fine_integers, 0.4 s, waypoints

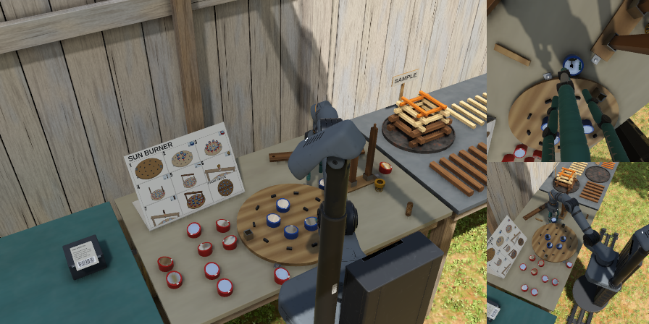R 619 -295 79, -1 1 -100, -30 -95 -1, 67. Base. Camera -670 672 1409, 71 -35 -62, -47 -88 -4
61927,-29506,7859,-30972,4811,195,6659,0,0,0

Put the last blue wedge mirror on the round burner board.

62653,-33298,6449,-30501,7509,125,6654,1,24,-1
